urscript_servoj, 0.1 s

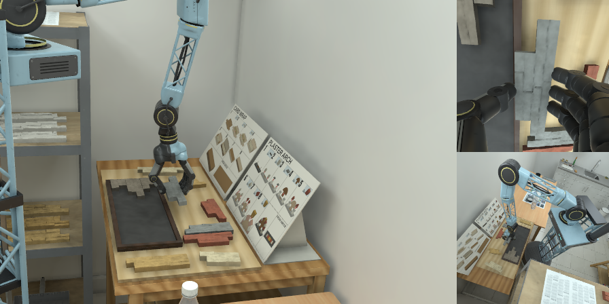R joints 23 71 9 119 23 -19 -14, 533 -115 95, 13 -3 -99, 86 -49 13, 49, tips 0 -37 175, 30 35 178, 0 35 178, -30 35 178. Torso joints 885. Camera -619 -1417 870, 69 63 -34, 69 -72 8
servoj([0.4089, 1.2428, 0.1606, 2.0824, 0.3992, -0.3399, -0.2399])
rq_move(173)
set_thumb([0.000, -0.037, 0.175])
set_index([0.030, 0.035, 0.178])
set_middle([0.000, 0.035, 0.178])
set_ring([-0.030, 0.035, 0.178])
set_torso([0.885])

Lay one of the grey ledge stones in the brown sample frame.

servoj([0.3221, 1.2444, 0.1581, 2.0873, 0.4643, -0.2915, -0.2159])
rq_move(198)
set_thumb([0.000, -0.017, 0.170])
set_index([0.030, 0.023, 0.175])
set_middle([0.000, 0.024, 0.176])
set_ring([-0.030, 0.023, 0.176])
